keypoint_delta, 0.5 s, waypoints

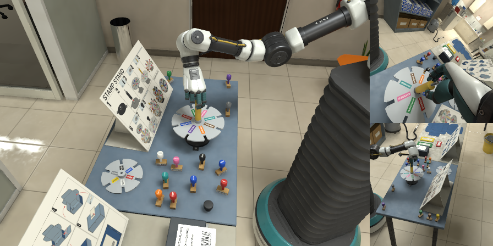R 40 689 797, 0 100 0, 22 0 -98, 22, tips 15 29 124, 24 66 125, 7 66 126, -10 40 66, -21 40 59. Base. Camera 888, -1 71 71, 100 1 0

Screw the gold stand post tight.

R502500499525500477478500525t504531487i498484495m499483492r500500496l500500497 B500500500
